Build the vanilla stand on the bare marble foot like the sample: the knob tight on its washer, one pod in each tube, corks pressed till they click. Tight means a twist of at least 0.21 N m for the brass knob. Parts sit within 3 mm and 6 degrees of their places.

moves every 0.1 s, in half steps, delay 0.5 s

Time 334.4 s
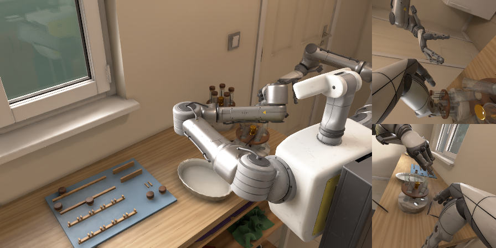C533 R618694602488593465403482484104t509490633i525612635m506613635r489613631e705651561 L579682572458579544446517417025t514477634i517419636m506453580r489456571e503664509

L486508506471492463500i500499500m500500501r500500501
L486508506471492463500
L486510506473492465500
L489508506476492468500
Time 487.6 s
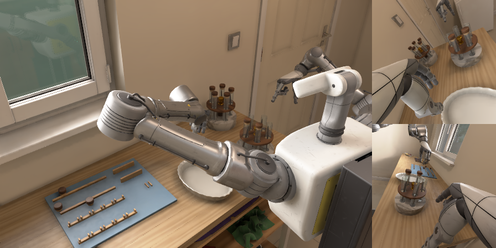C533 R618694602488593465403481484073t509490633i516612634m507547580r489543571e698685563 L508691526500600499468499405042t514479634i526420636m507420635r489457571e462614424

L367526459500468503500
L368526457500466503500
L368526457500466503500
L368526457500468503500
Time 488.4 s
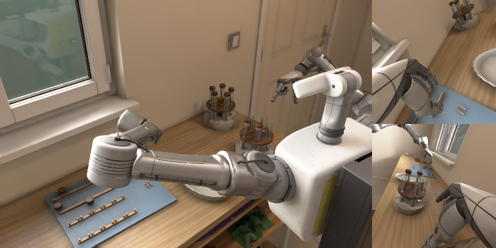C533 R618694602488593465403481484073t509490633i516612634m507547580r489543571e698685563 L453703509501600499514499401042t514479634i526420636m507420635r489457571e461625399

L368524460500468503500
L372524464500468503500
L380526468500470503500
L395530481500476503500
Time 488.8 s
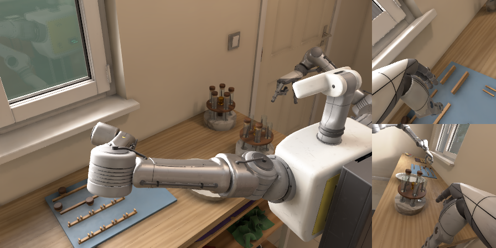C533 R618694601488593465403482484073t509490633i516612634m507547580r489543571e698685563 L426709500501600500535499406042t514479634i526420636m507420635r489457571e461627398

L411532496500482503500
L435534515500490503500
L456534524500494503500
L475528526
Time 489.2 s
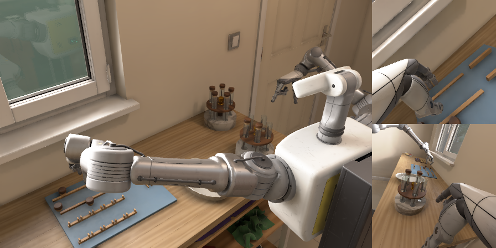C533 R618694601488593465403482484073t509490633i516612634m507547580r489543571e698685563 L397715491501600500557499418042t514479634i526420636m507420635r489457571e458629404

L486518520
hold
L501500504
hold
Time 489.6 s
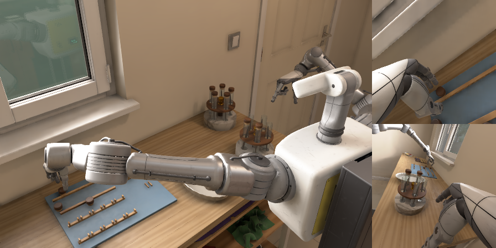C533 R618694602488593465403482484073t509490633i516612634m507547580r489543571e698685563 L383722492501600500564499423042t514479634i526420636m507420635r489457571e455635416

L503498500
hold
hold
L503496500
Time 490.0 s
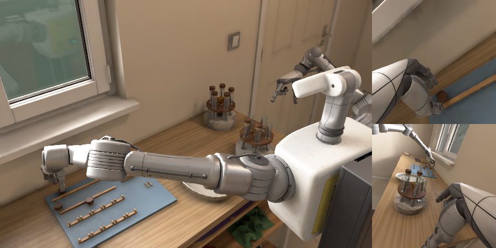C533 R618694602488593465403482483073t509490633i516612634m507547580r489543571e698685563 L380725495500600500565500424042t514479634i526420636m507420635r489457571e454637420

L504496501
hold
L504498499
hold
hold
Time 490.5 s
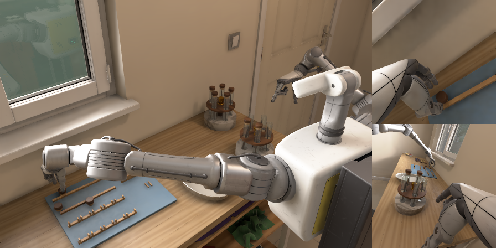C533 R618694601488593465403482484073t509490633i516612634m507547580r489543571e698685563 L380725495500600500565500424042t514479634i526420636m507420635r489457571e454637420

hold
L503510500
L504522499
L504530499
L503526497
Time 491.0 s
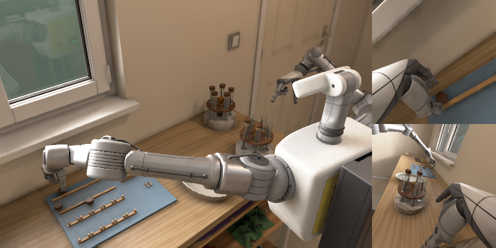C533 R618694601488593465403482484073t509490633i516612634m507547580r489543571e698685563 L380725495500600500565500424042t514479634i526420636m507420635r489457571e454637420

L503516497
hold
hold
hold
hold
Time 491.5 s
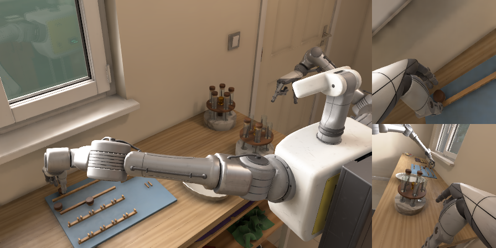C533 R618694602488593465403482484073t509490633i516612634m507547580r489543571e698685563 L381731495500600500565500424042t514479634i526420636m507420635r489457571e454639421

hold
Lt500499500i500501500m500501500
Lt501495500i500505500m500504500
Lm500505500
Lt501495500i500506500m500505500
Lt501496500i500506500m500505500
Lt501496500i500506500m500505500
Lt501496500i500506500m500505500
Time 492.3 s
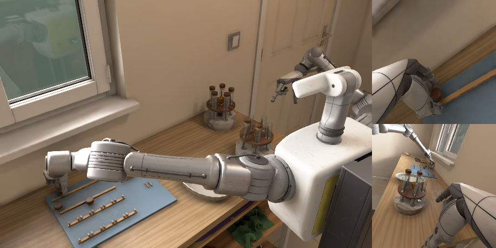C533 R618694601488593465403482484073t509490633i516612634m507547580r489543571e698685563 L381731495500600500565500424041t514478634i525421636m507421635r489457571e453640421

Lt501496500i500506500m500505500
Lt500501500i500501500m500505500
Lt500494499i499504499m500502499
Lt501484496i499507497m499505497r500499497
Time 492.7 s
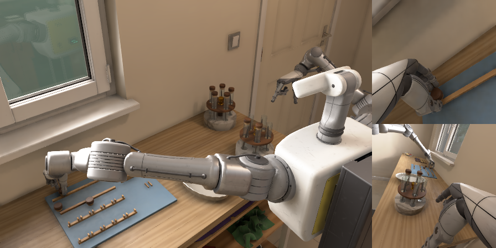C533 R618694601488593465403482484073t509490633i516612634m507547580r489543571e698685563 L381731495500600500565500424027t515472634i526429636m507428635r489457571e453640421

Lt503476492i498511496m499508495r500500497
Lt502476492m499509496r500500497
Lt502477493i498513496m500510496r500500497
Lt502478493r500500497
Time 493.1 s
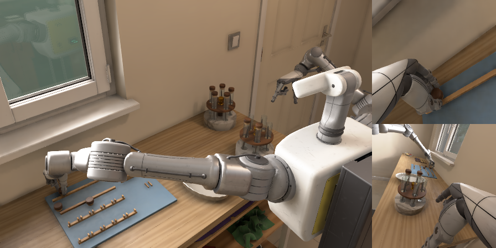C533 R618694601488593465403482484073t509490633i516612634m507547580r489543571e698685563 L381731495500600500565500424024t515472635i526432636m507432636r489457571e453640421

Lt502478493r500500497
Lt502478493r500499497
Lt502478493r500499497
Lt502478493r500499497
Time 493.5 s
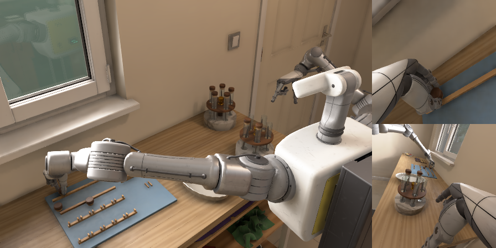C533 R618694601488593465403482484073t509490633i516612634m507547580r489543571e698685563 L381731495500600500565500424021t515469634i525432635m506432635r489456567e453640421

Lt502478493
Lt501478493r500499498
Lt501478493
Lt501478493r500498499
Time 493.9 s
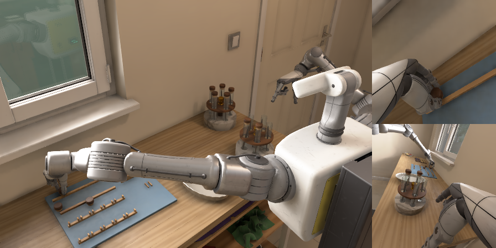C533 R618694601488593465403482484073t509490633i516612634m507547580r489543571e698685563 L381731495500600500565500424021t515469634i526432636m507432635r489456564e453640421

Lt501478493
Lt501478493
Lt501478493
L501494499t501478493
L501490499t501478493
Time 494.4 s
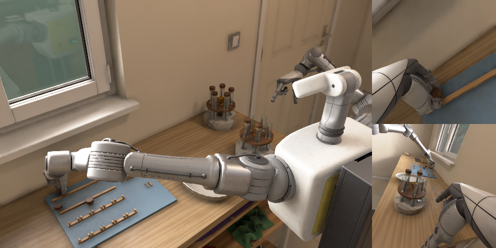C533 R618694601488593465403482484073t509490633i516612634m507547580r489543571e698685563 L381731495500600500565500424021t515469634i526432636m507432635r489453560e453640421

L508466491t501478493
L518428481t501478493e511462463
L548406483500502500500t501478493e518448442
L588414497500504500500t501478493e521452433
L618438520500506497500t501478493e519466443
L629458540500506497500t501478493e514478463
L633472553500506497500t501478493
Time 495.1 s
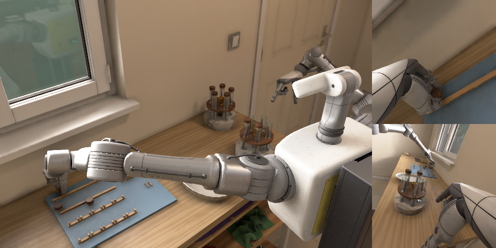C533 R618694602488593465403482484073t509490633i516612634m507547580r489543571e698685563 L382725494500600500565500424021t515469634i526432636m507432635r489453560e455636417

L633476556500506497500t501478493
L633476556500506497500t501478493
L635476557500508497500t501478493
L635476557500508497500t501478493e497484537
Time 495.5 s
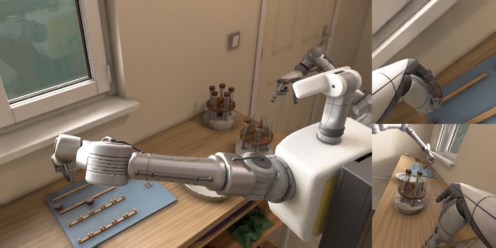C533 R618694601488593465403481484073t509490633i516612634m507547580r489543571e698685563 L402711497500600500562500422021t515469634i526432636m507432635r489453560e459628404

L633476556499508499500t501478493
L633474556499506499500t501478493m500510497
L632476554500506497500t501478493
L631476556500506497500t501478493e499478575
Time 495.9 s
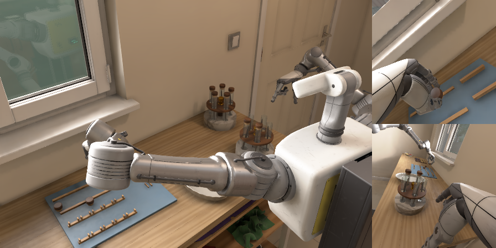C533 R618694602488593465403482483073t509490633i516612634m507547580r489543571e698685563 L425707507500600500560500420021t515469634i526432636m507432635r489453560e459627404

L631476556500508497500t501478493m499510496e503474585
L631474556t501478493e508472592
L630474553500506500500t501478493e515470599
L630474553500508500500t501478493
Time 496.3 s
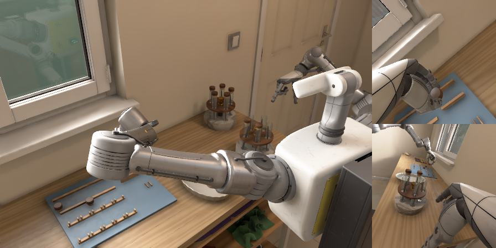C533 R618694602488593465403482483073t509490633i516612634m507547580r489543571e698685563 L453702519500600499556499417021t515469634i526432636m507432635r489453560e458624413

L629476554500508497500t501478493
L629474554500506497500t501478493e538470613
L629474554500506497500t501478493e550466614
L629474554501508499500t501478493e559468611
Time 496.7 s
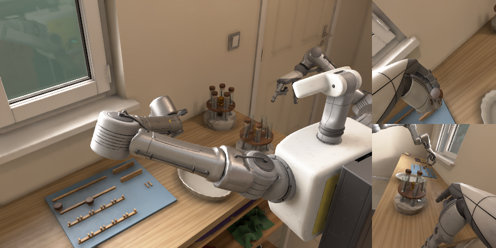C533 R618694602488593465403482483073t509490633i516612634m507547580r489543571e698685563 L479697530501600499553499415021t515469634i526432636m507432635r489453560e460618431

L629476554501508499500t500478493e567472608
L628474553501506499500t500478493
L628474553500506500500t500478493
L628474553500506500500t500478493e588480593
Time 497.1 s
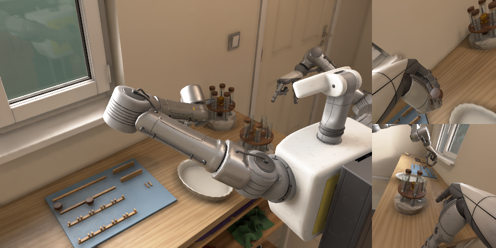C533 R618694602488593465403482483073t509490633i516612634m507547580r489543571e698685563 L506692542502600499548498413021t515469634i526432636m507432635r489453560e468611454

L628474553501506499500t500478493e595482586
L625476550501506499500t500478493e594488579
L618478549501506499500t500478493e591496570
L601492540501506499500t500478493e581504560
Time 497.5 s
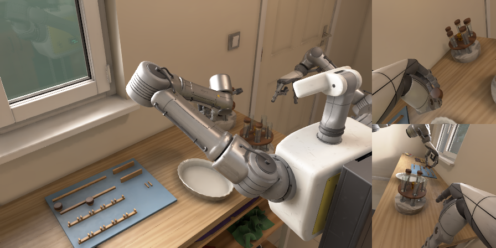C533 R619694602488593465403482483073t509490633i516612634m507547580r489543571e698685563 L533687554502600499544498410021t515469634i526432636m507432635r489453560e483605475

L575510529t500478493
L544522518501504499500t500478493
L517524506t500478493
L501516499t500478493
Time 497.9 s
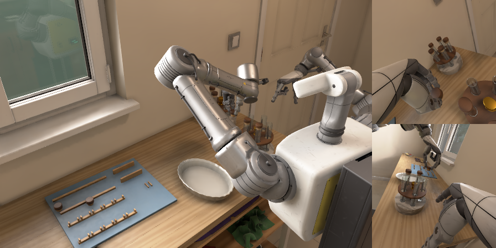C533 R619694602488593465403481483073t509490633i516612634m507547580r489543571e698685563 L562682566502600498540498408021t515469634i526432636m507432635r489453560e503602491

L499506496t500478493
L499500496t500478493
Lt500478493
Lt500478493
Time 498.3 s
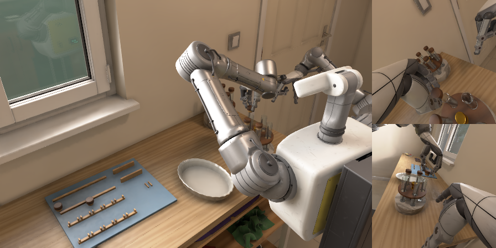C533 R619695602488593465403481483073t509490633i516612634m507547580r489543571e698685563 L573686571502600498538497407021t515469634i526432636m507432635r489453560e511605498

Lt500478493
Lt500478493
L496498496t500478493
Lt500478493
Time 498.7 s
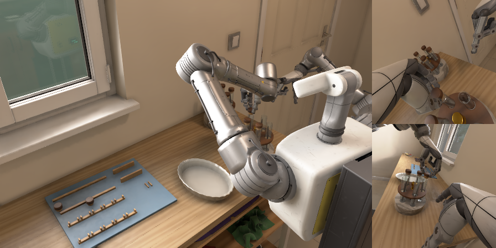C533 R618694602488593465403481483073t509490633i516612634m507547580r489543571e698685563 L573687571502600498537498407021t515469634i526432636m507432635r489453560e511605499

Lt500478493
Lt500478493
Lt500478493
Lt500478493
Lt500478493
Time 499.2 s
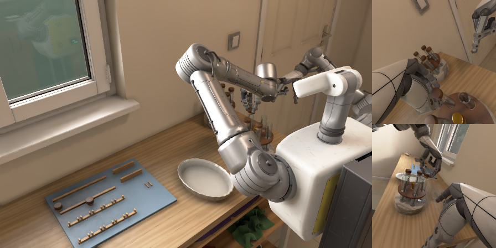C533 R619694602488593465403481484073t509490633i516612634m507547580r489543571e698685563 L573687571503600499538498407021t515469634i526432636m507432635r489453560e511605498

Lt500478493
L499500496t500478493
L499502496499500496500t500478493
L499504496500500494500t499478493
L499506499t499478493
L500506497t499478493
L500508497t499478493
L500508497t499478493
L499508496t499478493
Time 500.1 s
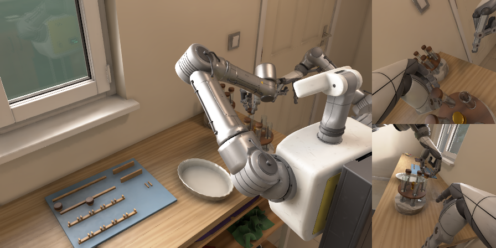C533 R619694602488593465403481484073t509490633i516612634m507547580r489543571e698685563 L573687571505600498537496407021t515469634i526432636m507432635r489453560e509606498

L499508496t499478493
L499508496t499478493
Lt499478493
L500500497t499478493
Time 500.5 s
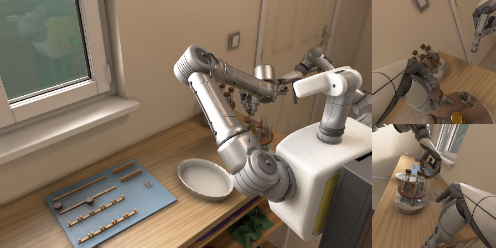C533 R619694602488593465403481484073t509490633i516612634m507547580r489543571e698685563 L573689571505600498537497407021t515469634i526432636m507432635r489453560e509608499

Lt499478493
Lt499478493
Lt499478493
Lt499478493
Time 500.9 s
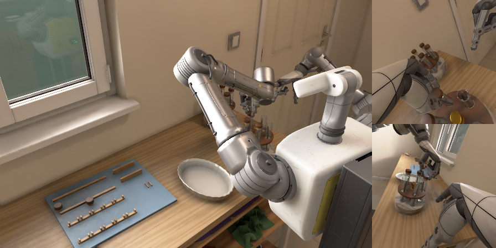C533 R618694602488593465403481484073t509490633i516612634m507547580r489543571e698685563 L573691571505600498537497407020t515469634i526432636m507432635r489453560e509609500

Lt499485496i498509498m500506498
Lt500497499i500502499m500502499
Lt500501500i500499500m500499500
hold
Li500499500m500499500
Lt500500499i500499500m500499500
Lt500503500i500496500m500496500
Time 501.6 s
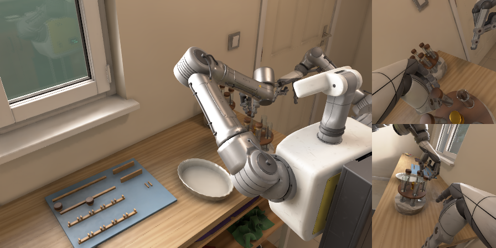C533 R619694602488593465403481484073t509490633i516612634m507547580r489543571e698685563 L573691571505600498537497407022t515470634i526432636m507432635r489453560e509609500

Lt499507500i500490500m500491500r500502504
Lt499508501m500491500r500503507
Lt499504500m500495500r500503507
Lr500501506
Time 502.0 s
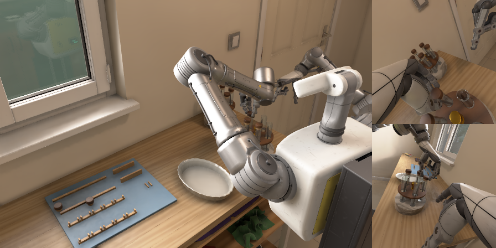C533 R619694602488593465403481484073t509490633i516612634m507547580r489543571e698685563 L573691571505600498537497407025t515471634i526430636m507430635r489453560e509609500

Li499500500r500501504
Lr500500503
hold
hold
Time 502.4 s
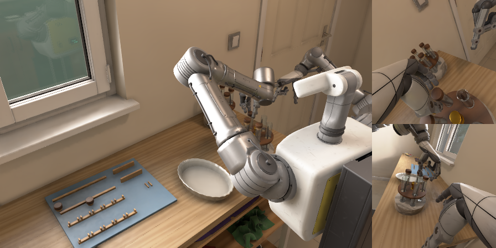C533 R618694602488593465403481484073t509490633i516612634m507547580r489543571e698685563 L573691571505600498537497407041t514478634i526421636m507421635r489456566e509609500

hold
hold
hold
hold
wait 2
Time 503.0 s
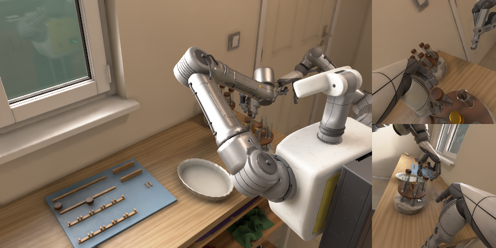C533 R619694602488593465403481484073t509490633i516612634m507547580r489543571e698685563 L573691571505600498537497407041t514478634i525421636m507421635r489456571e509609500

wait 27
L497480497t500501500i500499500m500499500
L490460493500498500500e501476484
L462440476500488500500e484460465
L430440457500476500500e466458449
L401466441500466500500e447470442
L382502432499462501500e440488444
L374524429497458503500e436500445
L374530429497458503500e436506445
L376530429497458503500e437510444
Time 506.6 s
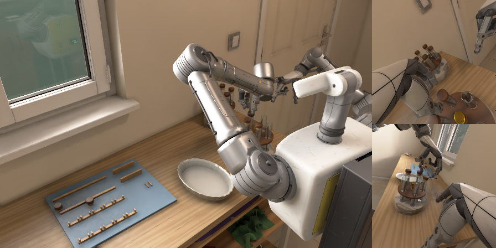C533 R619695602488593465403481484073t509490633i516612634m507547580r489543571e698685563 L568683568505600499543497410042t514479634i525420636m507420635r489456571e505601492

L375530427497458503500e440510441
L375532427499458501500e440516438
L375532427499458501500e442520437
L374532426497458503500e444524434
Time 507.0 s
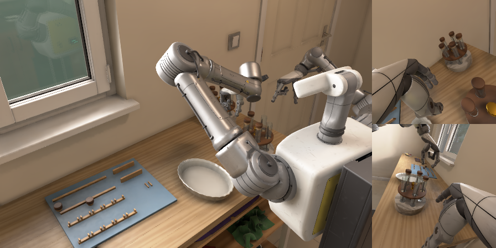C533 R618694602488593465403481484073t509490633i516612634m507547580r489543571e698685563 L541684554505600500568497427042t514479634i525420636m507420635r489456571e492600480

L374532426497458503500e449526432
L375532427497456503500e453528431
L375530427497456503500e457528430
L375532427499458501500e460530430
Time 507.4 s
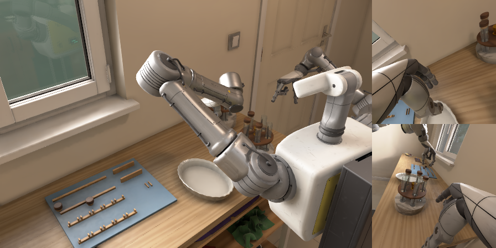C533 R619694602488593465403481484073t509490633i516612634m507547580r489543571e698685563 L516690540504600501586497449042t514479634i525420636m507420635r489456571e479603466

L374532426499458501500e466528430
L374532426497458503500
L375532427497458503500
L374530429499458504500
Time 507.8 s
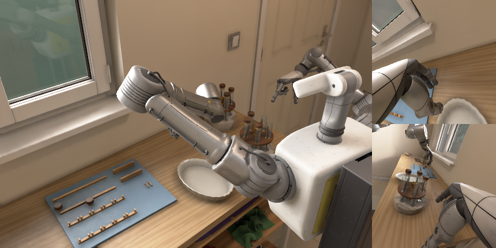C533 R618694602488593465403481484073t509490633i516612634m507547580r489543571e698685563 L494696527504600501596497473042t514479634i525420636m507420635r489456571e469608451

L374530429500458503500e484528451
L375532427500458503500e483538452
L376530429500458503500e483542458
L376532429497458503500e486540472
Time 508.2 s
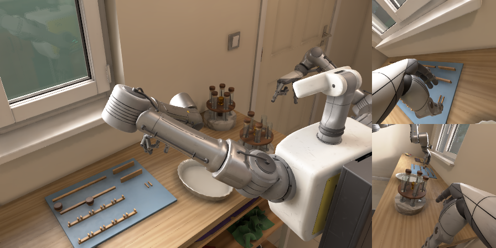C533 R618694602488593465403481484073t509490633i516612634m507547580r489543571e698685563 L465703511503600500600497506043t514479634i525420636m507420635r489456571e462614435

L378530430497458503500e491526486
L386532436499462504500e493522496
L399534443500466503500e493522504
L428542457500476503500
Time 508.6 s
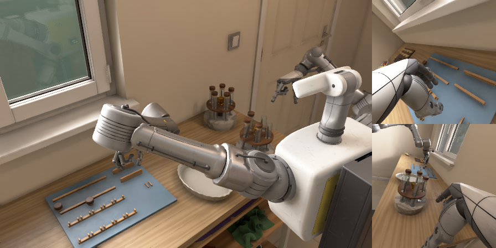C533 R618694602488593465403481484073t509490633i516612634m507547580r489543571e698685563 L443708499502600501595498532043t514479634i525420636m507420635r489456571e459621424

L456546473500484503500
L480540489
L496528496
L501512499
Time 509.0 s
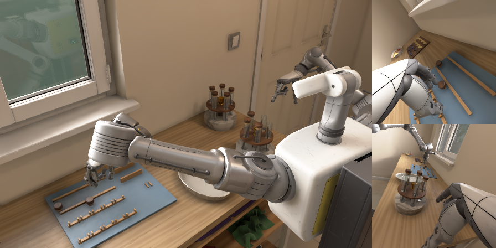C533 R618694602488593465403481484073t509490633i516612634m507547580r489543571e698685563 L419715486501600500582499557043t514479634i525420636m507420635r489456571e457626421

hold
L501498499
hold
hold
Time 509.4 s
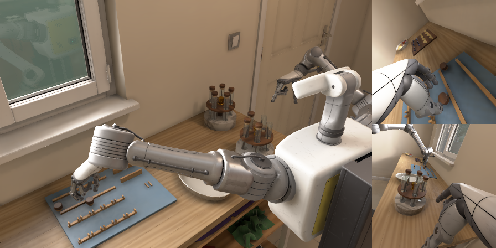C533 R618694602488593465403482484073t509490633i516612634m507547580r489543571e698685563 L410724481501600500576499565043t514479634i525420636m507420635r489456571e456630423

hold
hold
L503498500
hold
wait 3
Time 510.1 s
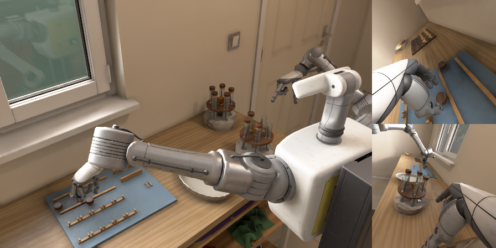C533 R618694602488593465403482484073t509490633i516612634m507547580r489543571e698685563 L410725481500600500576500564043t514479634i525420636m507420635r489456571e456630423

L503512497
L503524497
L501530499
L500526500
L501516499
hold
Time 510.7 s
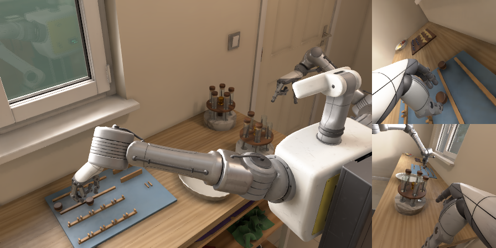C533 R618694602488593465403482484073t509490633i516612634m507547580r489543571e698685563 L411725481500600500576500564043t514479634i525420636m507420635r489456571e456631423

hold
L501498499
hold
hold
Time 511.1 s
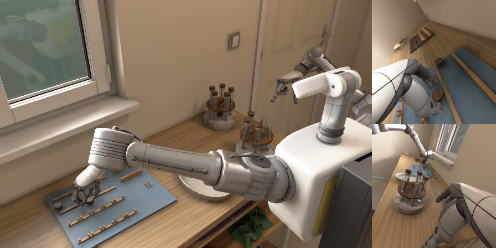C533 R618694602488593465403482484073t509490633i516612634m507547580r489543571e698685563 L411731481500600500576500565043t514479634i525420636m507420635r489456571e455633425

Lt500498500i500503500m500502500
Lt501495500i500506500m500505500
Lm500505500
Li500506500m500505500
Lt500497501i500506500m500505500
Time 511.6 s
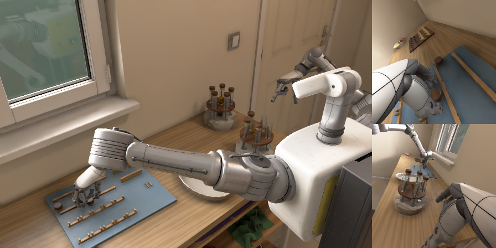C533 R618694602488593465403482484073t509490633i516612634m507547580r489543571e698685563 L411731481500600500576500564042t514479634i525420636m507420635r489456571e455633425

Lt500497501i500506500m500505500
Lt501496500i500506500m500505500
Lt501494500i500506500m500505500
Lt500498500i500502500m500505500
Lt501494499i500504499m500502499
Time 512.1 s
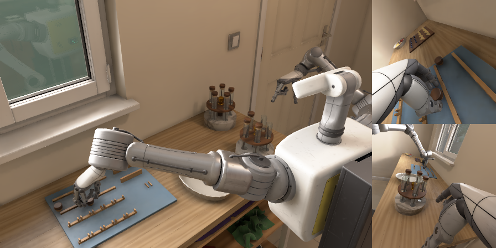C533 R618694602488593465403482484073t509490633i516612634m507547580r489543571e698685563 L411731481500600500576500564031t515474634i525427636m507426635r489456571e455633425

Lt501485496i499508497m500505497r500500498
Lt502476493i498512496m499509496r500500497
Lt502475492i498513496m499510496r500500497
Lt503475492i498514496m499511496r500500497
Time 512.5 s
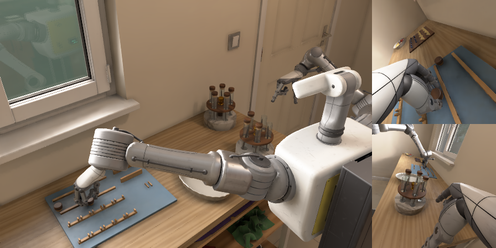C533 R618694602488593465403482484073t509490633i516612634m507547580r489543571e698685563 L411731481500600500576500564023t515472635i526432636m507431636r489456571e455633425

Lt502476492i498514495r500500497
Lt502476492r500500497
Lt502476492r500499497
Lt502476492i497514495r500499497
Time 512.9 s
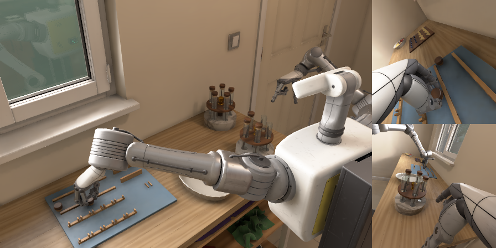C533 R618694602488593465403482484073t509490633i516612634m507547580r489543571e698685563 L411731481500600500576500564021t515470635i526433636m507432635r489456569e455633425

Lt502476492r500499497
Lt502476492r500499497
Lt502476492
Lt502476492r500499499
